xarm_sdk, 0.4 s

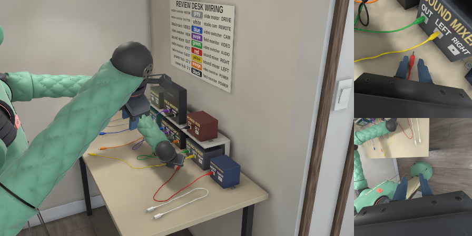R 438 -566 546, 8 52 -85, 16 -85 -50, 30. L 823 -44 35, 51 49 -71, 69 -73 -1, 25. Base. Camera 200 -1352 890, 40 83 -39, 90 -44 -1
right.set_servo_cartesian([437.5, -565.7, 546.0, -149.5, -8.7, 5.3])
right.set_gripper_position(232)
left.set_servo_cartesian([822.5, -44.1, 35.4, -179.3, -45.0, 42.8])
left.set_gripper_position(192)
base.move(0.0, 0.0, 0.0)

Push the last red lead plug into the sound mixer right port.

right.set_servo_cartesian([436.9, -566.7, 545.7, -149.4, -8.7, 5.3])
left.set_servo_cartesian([828.7, -38.2, 19.8, -180.2, -44.9, 43.5])
left.set_gripper_position(83)
